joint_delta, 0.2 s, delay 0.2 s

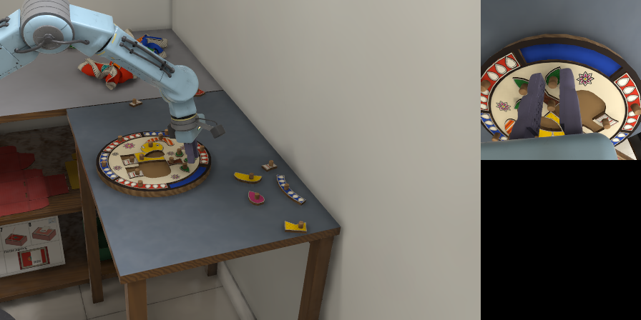R joints 21 51 21 82 -46 51 -142, 683 -118 69, 15 -12 -98, -62 -79 0, 18. Torso joints 495. Base. Camera 292 -1278 831, 35 77 -53, 92 -38 6

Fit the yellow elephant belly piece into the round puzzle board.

R502537424436435350573500
